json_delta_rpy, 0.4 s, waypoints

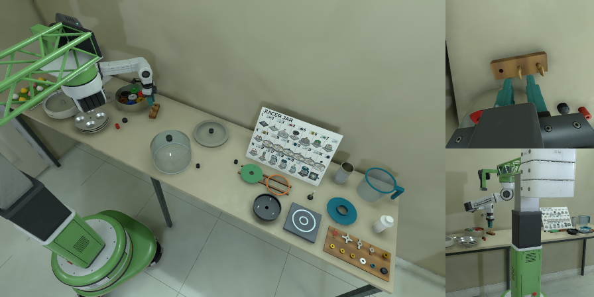R 736 67 910, -1 0 -100, -93 -36 0, 24. Base. Camera -150 -815 1977, 57 24 -79, 44 -89 4

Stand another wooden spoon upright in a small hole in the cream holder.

{"arm": {"position": {"x": -0.1, "y": -0.6, "z": -27.1}, "rotation": {"roll": -0.3, "pitch": -0.5, "yaw": -0.5}}}
